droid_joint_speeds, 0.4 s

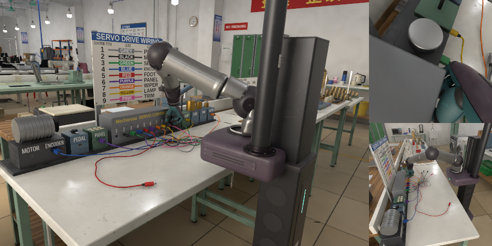R joints -29 66 -66 93 61 50 48, 580 -140 40, 22 35 -91, -8 -92 -38, 0, tips 16 36 105, 18 57 108, 7 45 63, -10 43 56, -22 42 51. Torso joints 646. Base. Camera -340 811 403, 63 -74 -25, -75 -66 4

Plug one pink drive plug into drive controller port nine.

[-0.01, -0.04, 0.01, 0.07, 0.02, -0.06, -0.08, 0.99, 0.000, 0.000, 0.000, 0.000, 0.000, -0.004, 0.000, 0.000, 0.000, 0.000, 0.000, 0.000, 0.000, 0.000, 0.000, 0.000, 0.001, 0.000, 0.001]
